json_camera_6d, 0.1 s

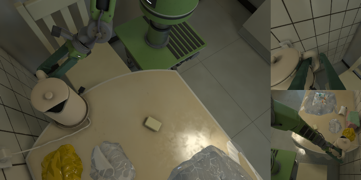R -357 -56 650, -78 44 45, -30 -89 34, 40. Camera 1582, 5 -35 -93
{"arm": {"position": [-0.357, -0.056, 0.650], "rotation": [-0.548, -0.132, -0.826, -0.302, -0.890, 0.343], "gripper": 0.040}}

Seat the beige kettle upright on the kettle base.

{"arm": {"position": [-0.357, -0.055, 0.650], "rotation": [-0.554, -0.134, -0.821, -0.301, -0.888, 0.347], "gripper": 0.044}}
